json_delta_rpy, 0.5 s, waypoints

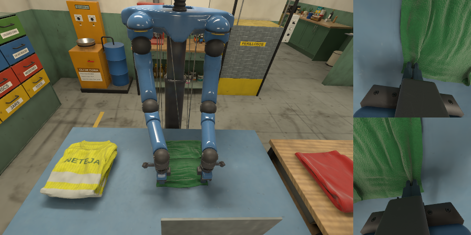R 615 -89 816, 1 0 -100, 100 0 1, 4. L 612 145 816, 0 0 -100, -100 0 0, 6. Base. Camera 1091 -67 1690, -76 6 -65, 4 100 5

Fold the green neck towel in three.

{"right": {"position": {"x": -7.7, "y": -0.3, "z": 14.5}, "rotation": {"roll": 0.2, "pitch": -1.5, "yaw": 0.0}, "grip": 0.00}, "left": {"position": {"x": -7.6, "y": 1.0, "z": 14.4}, "rotation": {"roll": -0.2, "pitch": -1.9, "yaw": 0.0}, "grip": 0.07}, "base": {"forward": -0.1, "left": 0.0, "turn_left": 0.0}}
